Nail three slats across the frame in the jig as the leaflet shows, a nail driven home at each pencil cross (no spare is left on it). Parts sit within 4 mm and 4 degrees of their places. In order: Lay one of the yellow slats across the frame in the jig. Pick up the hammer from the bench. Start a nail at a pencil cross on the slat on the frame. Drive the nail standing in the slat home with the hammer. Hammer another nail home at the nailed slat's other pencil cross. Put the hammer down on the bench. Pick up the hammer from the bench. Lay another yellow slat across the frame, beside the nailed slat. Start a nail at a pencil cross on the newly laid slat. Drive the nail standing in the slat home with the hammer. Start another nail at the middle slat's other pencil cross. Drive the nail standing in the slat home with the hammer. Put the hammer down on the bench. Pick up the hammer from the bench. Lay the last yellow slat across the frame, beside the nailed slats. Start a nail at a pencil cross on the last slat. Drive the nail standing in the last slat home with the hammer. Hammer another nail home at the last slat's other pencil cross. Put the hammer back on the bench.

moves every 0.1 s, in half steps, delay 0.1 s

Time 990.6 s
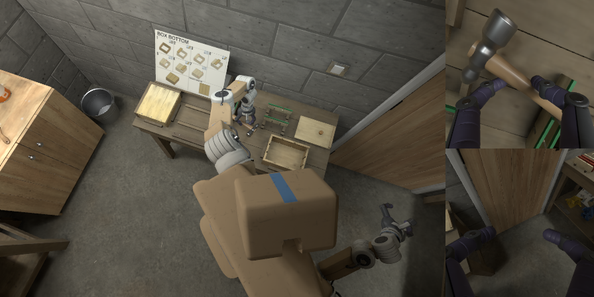C572 R664752267565557550561500421060t500461638i500538639e577756210 L524823395500598482400499494032t500523646i500475648e494727373

L501494496500498498500
L501494494500492498500
L501494494500490498500
L500492492500490498500
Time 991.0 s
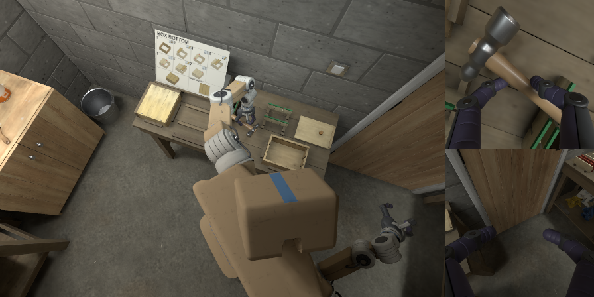C572 R664752268565557550561500421060t500461638i500538639e577756210 L524823395501598483401499488029t500522646i500477648e493727373

L500492492500488498500
L500492492500488498500
L500492492500488500500i500543476
L499492494500486500500
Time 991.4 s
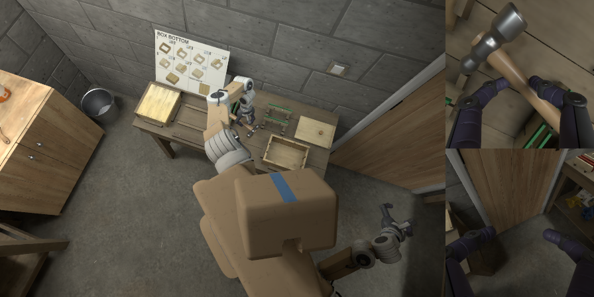C572 R664752267565557550561500421060t500461638i500538639e576756210 L524823394504598483403500477024t500520646i500479648e490728372

L500492492500486498500
L498492491500486498500
L498492491500488500500
L497490493500486500500
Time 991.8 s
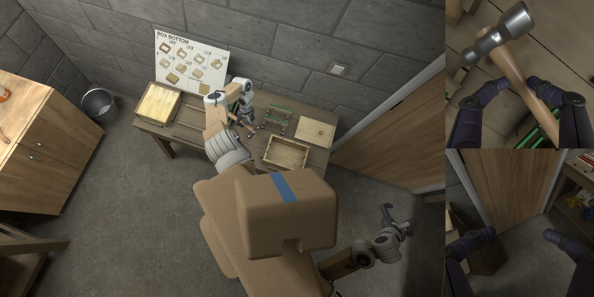C572 R664752268565557550561500421060t500461638i500538639e576756210 L524823393506599484406500465021t500518645i500480647e487729372

L498490491500486500500
L498490491500486500500
L498492491500486500500
L498492491500486498500
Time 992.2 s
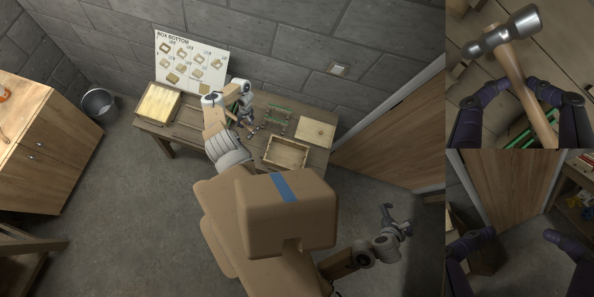C572 R664752267565557550561500421060t500461638i500538639e576756210 L524821392508599485412500453000t500505640i500495642e483729371

L496498489500486500500t500485493i500529482
L498496491500484500500t500511506i500493504
L498494491500486500500t500507506i500497504
L497494493500492500500t500505505i500498504
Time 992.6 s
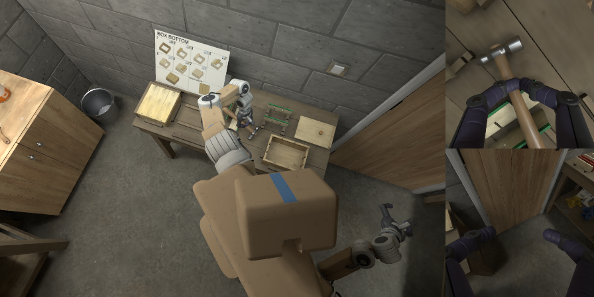C572 R664752267565557550561500421060t500461638i500538639e576756210 L524821391509599486417500445000t500508643i500494644e481729370

Lt500499502i500501502
Lt500496500i500504500
Lt500495500i500504500
L500496498502496500500t500506500i500491500
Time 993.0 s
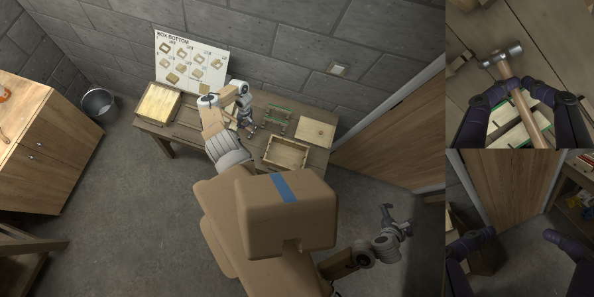C572 R664752267565557550561500421060t500461638i500538639e577756210 L524821390510599486418500443000t500509646i500494647e480729370

L505496503503484503500t500519500i500479500
L512498509507472506500t500519500i500479500
L516498512508468508500
L516498510508468508500
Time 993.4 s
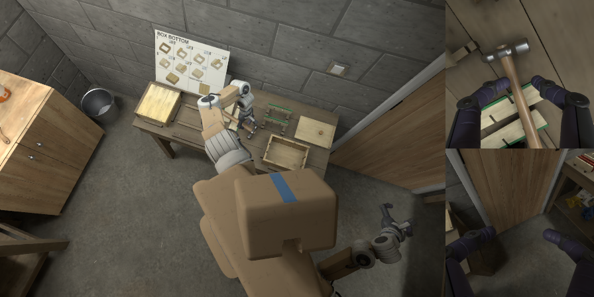C572 R664752267565557550561500421060t500461638i500538639e577756210 L526821392508599490427499432033t500526646i500477647e481730369

L514498509508466508500
L512498509508468508500
L507496506505482503500
L500496500502494500500
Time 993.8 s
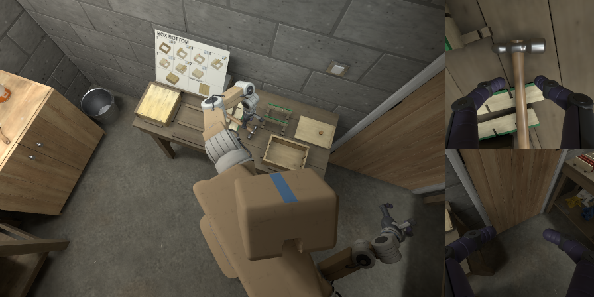C572 R664752267565557550561500421060t500461638i500538639e577756210 L529822395504600497445500416039t500528646i500472647e485732368

hold
L499496496
hold
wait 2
R499504496 L498502498
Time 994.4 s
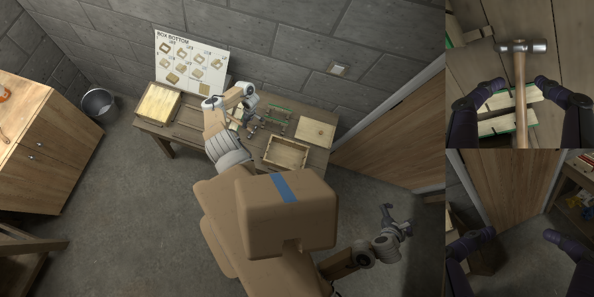C572 R664752267565557550561500421060t500461638i500538639e577756210 L529822395504600498445500416039t500528646i500472647e485732368

R499518496e502518500 L498518498e506520499
R498532498e506536499 L499532496e504538501
R501538496e506544499 L499538496e504544501
R501536496e506542499 L498534498e504542501
